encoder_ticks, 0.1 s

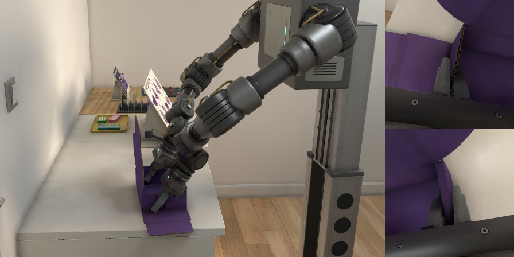R joints 42 24 -87 88 -18 -63 104, 530 -123 32, 58 1 -81, 1 -100 -1, 11. L joints 59 12 -115 82 -32 -57 144, 525 86 18, 58 1 -81, 1 -100 0, 2. Torso joints 904. Base. Camera 678 1500 745, -18 -93 -31, -98 18 1
2530,2323,1053,3052,1843,1336,3230,11,2720,2183,740,2979,1685,1397,3682,2,904,0,0,2048

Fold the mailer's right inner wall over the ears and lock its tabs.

2532,2306,1015,3000,1893,1361,3217,8,2714,2175,717,2954,1715,1418,3669,0,902,0,0,2048
